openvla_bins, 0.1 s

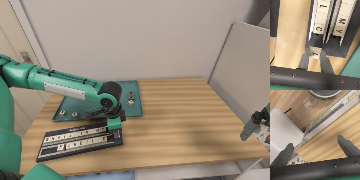R 361 143 346, 0 79 61, -91 -26 33, 110. L -82 180 566, 1 79 61, -21 -60 77, 25. Base. Head 25 38. Camera 556, 0 -79 -61

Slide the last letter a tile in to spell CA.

128 128 128 128 128 128 255 127 133 131 128 128 128 0 128 128 128 128 128
